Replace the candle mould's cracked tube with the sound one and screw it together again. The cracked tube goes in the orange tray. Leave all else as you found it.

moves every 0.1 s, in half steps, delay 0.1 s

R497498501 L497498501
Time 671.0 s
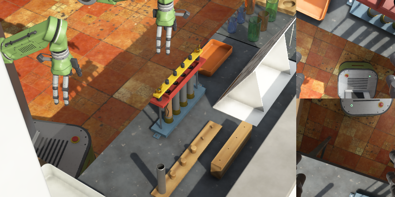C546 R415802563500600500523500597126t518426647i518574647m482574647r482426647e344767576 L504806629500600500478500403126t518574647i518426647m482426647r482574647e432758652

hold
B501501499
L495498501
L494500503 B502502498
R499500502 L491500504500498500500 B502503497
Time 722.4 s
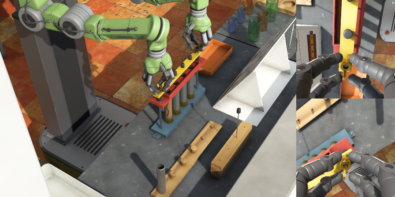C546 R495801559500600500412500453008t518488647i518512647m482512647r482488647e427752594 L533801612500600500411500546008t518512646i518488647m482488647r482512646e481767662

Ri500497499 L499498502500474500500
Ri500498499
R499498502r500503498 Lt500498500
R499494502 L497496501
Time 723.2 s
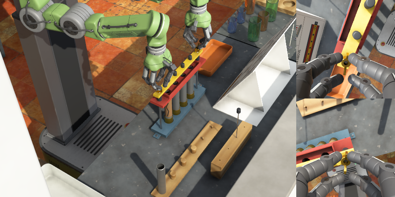C546 R495797559500600500420500440007t518488647i518510646m482512647r482490645e428752593 L533797612500600499405500532007t518511646i518488647m482490646r482512646e481763662

R497498501500610500500r500498501 L499498502500610500500m500498501
R500500500500616500500r500498501 L498500499500614500500
R500500500500616500500i500501500 L499500502500616500500
R499500502500616500500 L499498502500616500500
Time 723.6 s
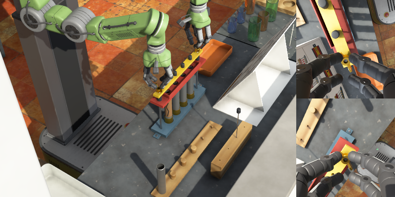C546 R495796559500600500401500515008t518488647i518512647m482512647r482489646e429756593 L533796612500600500455500589008t518512646i518488647m482488646r482512646e480759663

R496498502500616500500 L497498501500616500500
R496498502499614502500 L496498502501616498500
R497498501499614502500 L496498502501616498500
R499500502500616500500 L499498502500616500500
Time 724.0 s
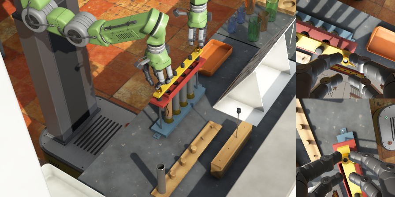C546 R495796559500600500444500583008t518488647i518512647m482512647r482488646e430760592 L532796612500600500536500593008t518512646i518488647m482488647r482512646e479755663

R500498500500616500500 L500498500500614500500
R499498502500616500500 L499500502500614500500
R499498502500616500500 L497500501500616500500e500494500
R496500502500614500500 L496498502500616500500
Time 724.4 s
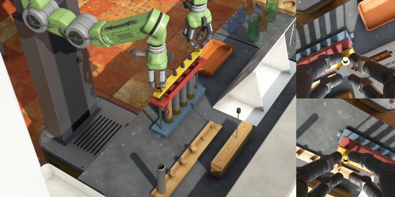C546 R495796559500600500524500597008t518488647i518512647m482512647r482488646e431761592 L533796612500600500593500536008t518512646i518488647m482488647r482512646e478750664

R497498501500614500500 L499496502500616500500e501498498
R497502501500608500500 L499500502500608500500
R499518502500570500500 L499520502500568500500
R499532502500520500500 L499534502498520499500
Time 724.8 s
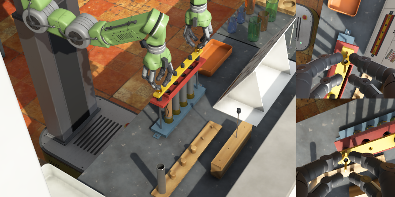C546 R495797559500600500585500553008t518488647i518512647m482512647r482488646e431762592 L533797612500600500592500460008t518512646i518488647m482488647r482512646e478750664

R499526502500460500500 L499526502500462500500e499518502
R497510501500414500500 L497508501500418500500e501514498
R497500501500390500500 L497498501500396500500
R496498502501386498500 L497500501500392500500
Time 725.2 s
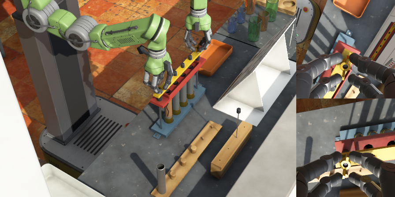C546 R495801559499600500562500579009t518488647i518513647m482512647r482487647e430764592 L533801612500600500600500492009t518513647i518488647m482487647r482512646e478752664

R497498501501388498500 L499498502500392500500
R497500501500388500500i500498500 L499498502500394500500m500502499
R499498502500386500500r500502500 L497498501500394500500
R499498502500386500500r500503499 L497498501500392500500
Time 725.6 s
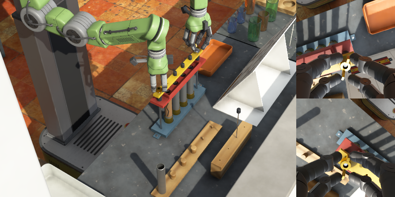C546 R495801559500600500485500599010t518488647i518514647m482512647r482486647e429760593 L533801612500600500577500564009t518513647i518488647m482486647r482512646e479757664

R499500502498388499500i500497499r500503499 L499498502500392500500t500498500m500503499
R499500502499388497500 L499500502500392500500
R497498501501386498500i500496499r500503499 L499500502500394500500
R497498501500386500500r500503499 L499498502500394500500t500498499m500503499
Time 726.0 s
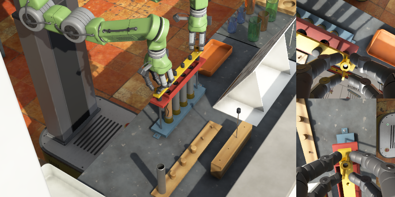C546 R495801559500600500418500557010t518488647i518513647m482512647r482487647e428756593 L533801612500600500510500599009t518512647i518488647m482487647r482512646e479762663

R497498501500386500500r500504499 L499498502500392500500
R499498502500388500500e500488500 L497498501500392500500
R499498502500388500500i500501500r500500501e503500499 L497498501500394500500m500503499
R499498502500386500500r500498501e503506499 L499498502500394500500t500498499
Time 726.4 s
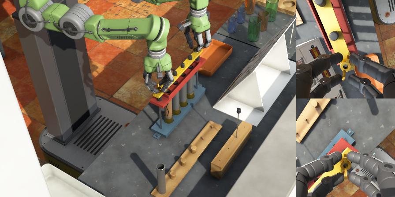C546 R495801559499600500402500479006t518488647i518510646m482512647r482490646e427752594 L533801612500600500438500578008t518512647i518488647m482488647r482512646e480766662

R497496501501386498500 L499498502500394500500
R497498501501394498500i500501500r500499500 L499498502500392500500
R497500501500432500500e504506498 L497498501500392500500e497482501
L497498501500400500500t500499500m500500501
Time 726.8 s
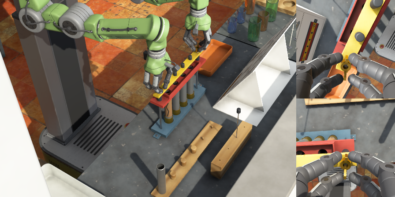C546 R495801559500600500444500417008t518488647i518512647m482512647r482488647e427752594 L533801612500600500401500513007t518511646i518488647m482490646r482512646e481766662

R499498502500496500500 L497498501500436500500t500501501m500499501
L499498502500474500500
Lt500501500m500499500
hold
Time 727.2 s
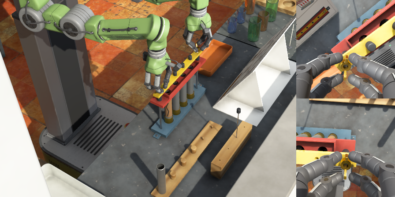C546 R495801559500600500448500414008t518488647i518512647m482512647r482488647e427753593 L533801612499600500403499475008t518512647i518488647m482489647r482512646e481765662

Rt500503500i500497500m500497500r500503500 Lt500496500i500503500m500503500r500497500
Rt500505500i500495500m500495500r500505500 Lt500495500i500505500m500505500r500495500
Rt500505500i500495500m500495500r500506500 Lt500495500i500505500m500505500
Rt500505500i500495500m500495500r500506500 Li500503500m500505500r500495500
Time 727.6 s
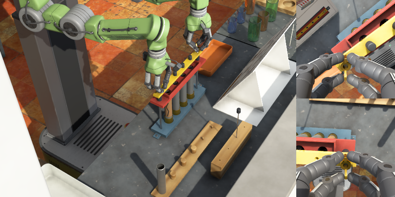C546 R495801559500600500448500415002t518491647i518509647m482509647r482491647e427753593 L533801612499600500403500475002t518508647i518490647m482491647r482509647e481765662

Rt500502499i500496498m500496498r500504498 Lt500497498i500505498m500505498r500496498
Rt500505497i500491495m500491495r500509495 Lt500494496i500510495m500510495r500491495
Rt500509495i500486493m500486493r500514493 Lt500490495i500514493m500514492r500487493
Lt500491496m500513493
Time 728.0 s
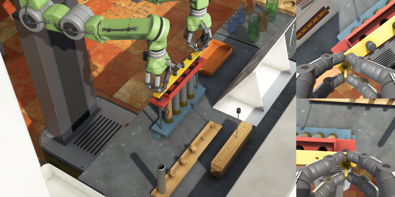C546 R495801559499600500448500415000t518492647i518508646m482508646r482492647e427753593 L533801612499600500403499475000t518508646i518492646m482493647r482508646e481765662

Lm500512494
hold
hold
R499488502 L499482506498506499500
R496476500500502500500 L500468516500518500500
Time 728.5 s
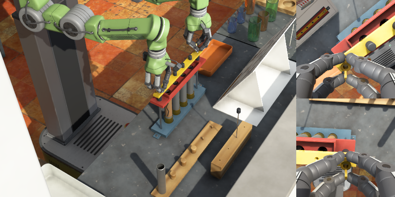C546 R495801559500600500448500415000t518492646i518508646m482508646r482493647e427753593 L533801612499600500403500475000t518507646i518492646m482493646r482508646e480765662

R482476495498510499500 L503476536501546498500
R467484488498518499500e485512498 L505494556500574500500
R452494479500528500500 L505502567500592500500
R440500473500538500500e470526497 L507504568500598500500
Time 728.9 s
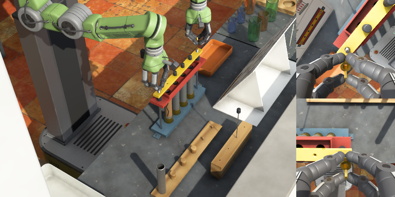C546 R492797557500600500442500418000t518492646i518508646m482508646r482493647e425753594 L533797618500600500400500506000t518507646i518492646m482493646r482508646e479761666

R433506469500542500500e466526499 L507508568501598498500
R433508469500544500500 L507510564503598499500
R435516472500548500500 L503516555502598501500
R439528477501552503500e478514502 L498524545502598501500e485514522
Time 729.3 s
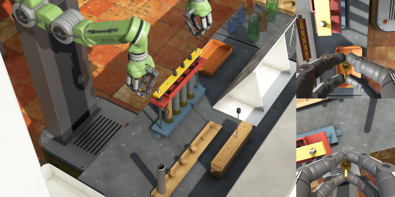C546 R479798551501600500421500438000t518492646i518508646m482508646r482493647e418758594 L535799632501600500428501569000t518507646i518492646m482493646r482508646e474759675

R452546487501554503500e487506499 L493534533500598500500e483526518
R468560496499556502500e489502503 L490544522501600498500e483528513
R481570505498554499500e488504509 L484552512503600499500e481524512
R490572510498550499500e488506509 L480556503502598501500e481520510
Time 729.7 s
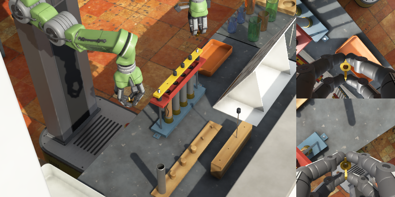C546 R469807547499600501404499473000t518492646i518508646m482508646r482493647e412761595 L534806639500600500490500600000t518507646i518492646m482493646r482508646e471763679

R495572513498546499500 L479560497500598500500e481518510
R498572512498546499500e494524506 L477562496500598500500e479516509
R498574512498548499500 L477562496500598500500
R500570512498548499500 L480558495500598500500
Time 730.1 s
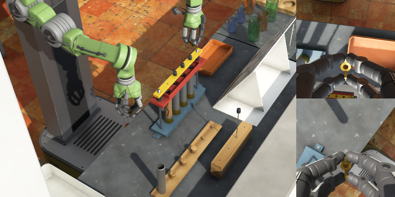C546 R468823549499600501400499507000t518492646i518508646m482508646r482493647e409765598 L530819639500600500558500582000t518507646i518492646m482493646r482508646e466767681

R501572514498546499500 L480564495500598500500
R504570514498546499500 L482562495498598499500
R504570514498544499500 L484564496500598500500
R505566512499540497500 L485562494500598500500
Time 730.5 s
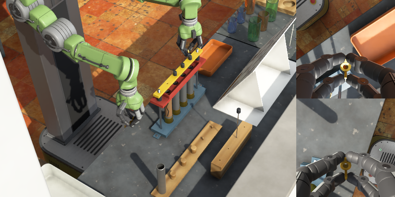C546 R469838552499600500408499540000t518492646i518508646m482508646r482493647e408772599 L526832638500600500597500524000t518507646i518492646m482493646r482508646e463770682

R504558509501528498500 L486562492500598500500
R501546505500514500500 L489562491498592499500e499508497
R499534502500506500500 L492560493498566499500e502508497
R499524502 L495556497498536499500
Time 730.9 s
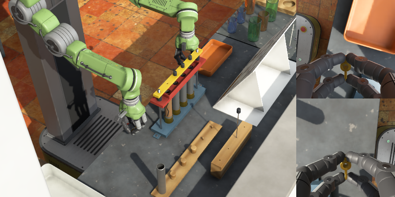C546 R470851553499600500418499558000t518492646i518508646m482508646r482493647e409777599 L524845636500600501590501456000t518507646i518492646m482493646r482508646e463772682

R497518501 L497544501498514499500
R499514502 L499530502
R497508501498500499500 L500514500
hold
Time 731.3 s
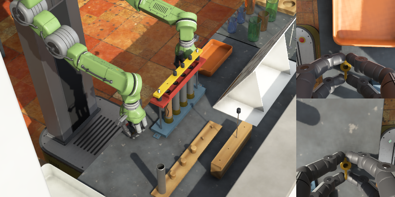C546 R470855554500600500419499559000t518492646i518508646m482508646r482493647e409779599 L523855635500600500581500442000t518507646i518492646m482493646r482508646e464775681

L497500501500500500500
hold
R499500502t500506497i500491496m500490496r500510495 Lt500494498i500510496m500509496r500490496
Rt500502499i500497499m500497499r500503499 L499500502500502500500t500498499i500503499m500503499r500497499
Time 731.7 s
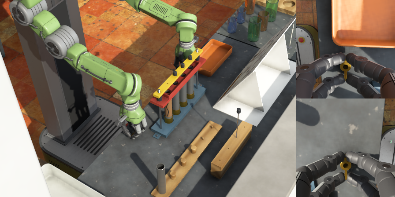C546 R469856553500600500419500559000t518492646i518508646m482508646r482493647e409779599 L523856635500600500581500442000t518507646i518492646m482493646r482508646e464775681

Rt500499500i500501500m500501500r500499500 Lt500501500i500499500m500499500r500501500
Rt500499500i500501500m500501500r500499500 Lt500501500i500499500m500499500r500501500
Rt500498500i500502500m500502500r500498500 L499500502t500502500i500498500m500498500r500502500
Rt500498500i500502500m500502500r500498500 Lt500502500i500498500m500498500r500502500
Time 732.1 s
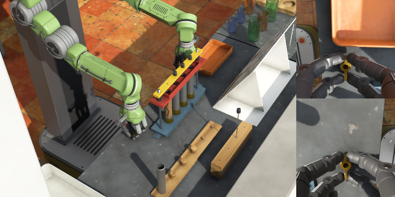C546 R469856554500600500419500559003t518491647i518509647m482510647r482491647e409779599 L523856635500600500581500441003t518509647i518490647m482491647r482510646e464775681

R499496502500502500500t500495500i500505500m500505500r500494500 L499494502t500505500i500495500m500494500r500506500
R499478502t500489500i500511500m500511500r500489500 L499472502t500511500i500489500m500489500r500511500
R500456500t500485500i500515500m500515500r500485500 L497450501503502495500t500512500i500488500m500487500r500512500
R503432495t500483500i500518500m500518500r500482500 L493438501514514483500
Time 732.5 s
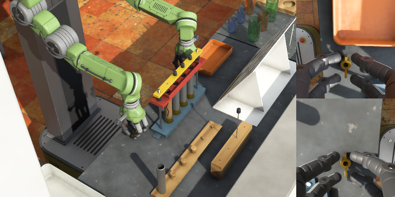C546 R470853554500600500420500559019t518482647i518517647m482517647r482483647e408779599 L524852636500600500581500441019t518518647i518483647m482483647r482517646e463775681

R506416490t500483500i500518500m500518500r500482500 L486442501529526473500t500504500m500495500
R515408478t500484500i500517500m500517500r500483500 L483454502538532466500
R524408470t500490500 L481468501540534463500
R530410464 L480480498536536461500
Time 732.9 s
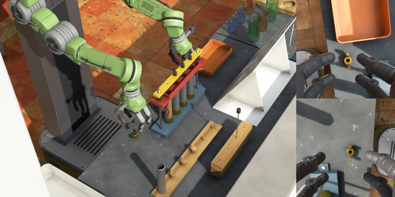C546 R472836550500600499420501559061t518461647i518538647m482538647r482462647e409773598 L521841636522596519568498427031t518524647i518477647m482476647r482524646e458771682

R532410463500498500500 L477484492533538459500
R537410475 L473486482529540457500
R544414491 L467488472523542456500
R553436523 L460490457518544457500
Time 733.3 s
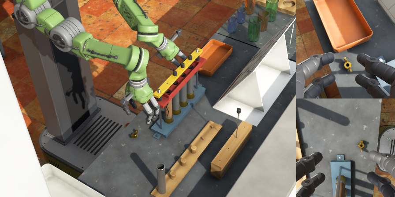C546 R479818544500600500419500559067t518458647i518542647m482542647r482459647e417765592 L518837634555578528545500411031t518524647i518476647m482476647r482524646e452772685

R563458552 L455494442514546460500
R564480573 L449496427509548459500
R560492580 L445498418506550462500
R558498584 L444498413501552462500e491516488
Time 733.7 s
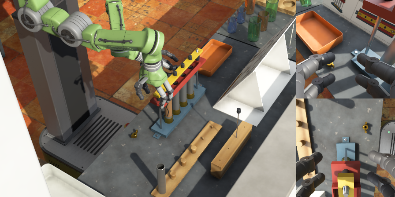C546 R492810555500600499419500559067t518458647i518542647m482542647r482458647e425760592 L509836620583555511513500401031t518524647i518476647m482476647r482524646e449775686

R558498584e534490522 L445498411498554462500
R558498584e536490523 L447498412494552462500e496510495
R558500584 L447498412491552463500
R554506579 L448500413488552465500
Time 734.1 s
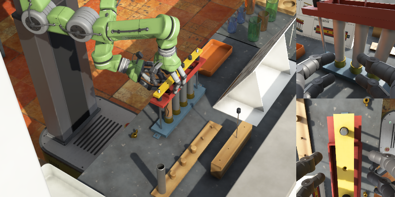C546 R505810572500600499419500559067t518458647i518542647m482542647r482458647e432759597 L498834600593530477476500403031t518524647i518476647m482476647r482524646e447778683

R548512569 L452500415485550466500
R532522546 L461500432485542473500
R514528524 L471500449489532482500
R502520508 L485500473493518492500
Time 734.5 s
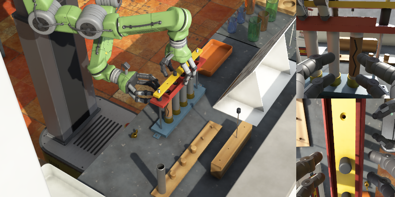C546 R513814585500600499419500559067t518458647i518542647m482542647r482458647e438760601 L488833583584506446446500416031t518524647i518476647m482476647r482524646e446784679

hold
hold
L501498503
R499500502e503488499 L503498499e500488491
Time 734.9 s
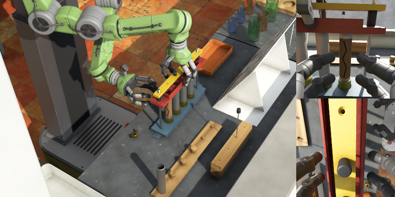C546 R514815585500600500419500559067t518458647i518542647m482542647r482458647e438761602 L487834581581503442442500419031t518524647i518476647m482476647r482524646e446785678

R499502502e503490499 L520498489
R499504502500498500500 L538498473
R499506502 L548500468
R502504501502500501500 L549498466
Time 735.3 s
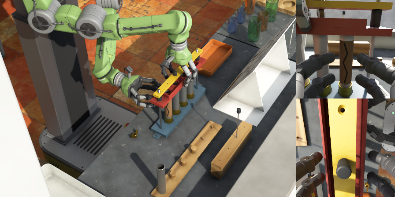C546 R514816585500600500419500558067t518458647i518542647m482542647r482458647e438760602 L492833577581503442442500419031t518524647i518476647m482476647r482524646e446784675

R499506502 L544500472
L534498476
L519498488
hold
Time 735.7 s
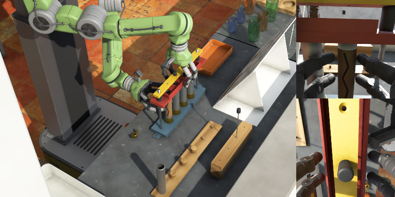C546 R514817585499600501419499558067t518458647i518542647m482542647r482458647e439760602 L501833571581503442442500419031t518524647i518477647m482476647r482524646e448784669

R499500502 Li500499500
hold
L500500500
Li500498500
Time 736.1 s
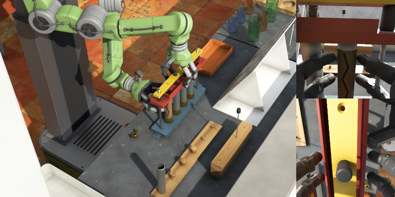C546 R514817585499600501419499558067t518458647i518542647m482542647r482458647e439760601 L501833571581503442442500419031t518524647i518477646m482476647r482524646e449784669

Rt500505500i500495500m500495500r500505500 Lt500495500i500504500m500505500r500495500
hold
Rt500505500i500495500m500495500r500505500 Lt500495500m500505500
Rt500505500i500495500m500495500r500505500 Lt500501500i500499500m500502500r500500501
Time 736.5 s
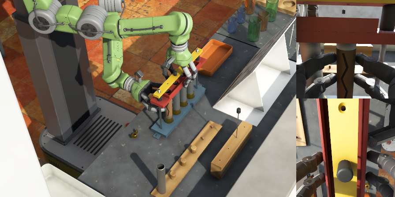C546 R514817585499600501419499558059t518462647i518538647m482538647r482462647e439760601 L501834571581504442442500419025t518521647i518479646m482479647r482521647e449784668

Rt500505500i500495500m500495500r500505500 Lt500493497i500509497m500509497r500491497
Rt500505500i500495500m500495500r500506500 L499498502t500486495i500518494m500518493r500481493
Rt500501500i500498500m500498500r500502500 Lt500481493i500524490m500525489r500475489
Rt500508499i500489498m500489498r500511498
Rt500515496i500479494m500479494r500521494 Lt500483493
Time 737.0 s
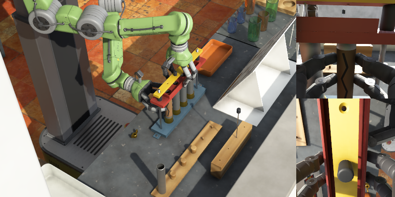C546 R514817585499600501419499558052t518466647i518534647m482534647r482466647e439760602 L501834571581504442442500419021t518519646i518481646m482482646r482518646e449784669

Rt500519494i500473492m500473492r500527491
Rr500526492
Rt500518495m500475493
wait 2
R497486501
R497476501 L499496502
R499468502 L499490502
R499468502 L499482502
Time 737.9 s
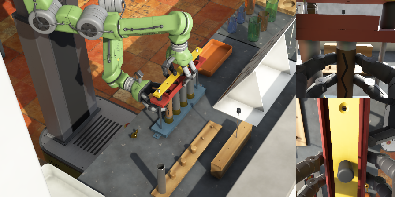C546 R514816585499600501419499558050t518467646i518533646m482533646r482467646e439760602 L501833571581504442442500419021t518519646i518481646m482482646r482518646e449784669

R499468502 L497476501
R499466502 L497478501
R499474502 L497486501
hold
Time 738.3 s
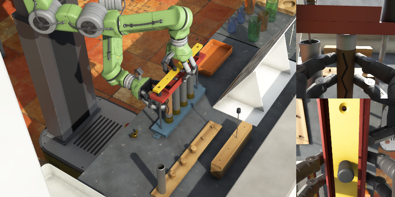C546 R514811585499600501419499558050t518467646i518533646m482533646r482467646e439757601 L501830571581504442442500419021t518519646i518481646m482482646r482518646e449783671

L499498502
hold
hold
L479498516
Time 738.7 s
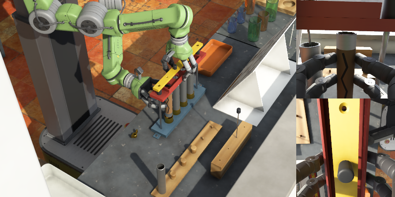C546 R514810585499600501419499558050t518467646i518533646m482533646r482467646e439757601 L501829571581504442442500419021t518519646i518481646m482482646r482518646e449783671

L460498530
L441498543
L438498552500498500500
L459498576502488504500
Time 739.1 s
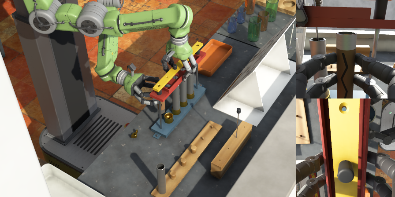C546 R514810585499600501419499558050t518467646i518533646m482533646r482467646e439757601 L493829577581504442442500419021t518519646i518481646m482482646r482518646e447783676

L492496595505478507500e502484549
L529496602506468510500
L555498601506464510500
R497504501 L568500599505462512500
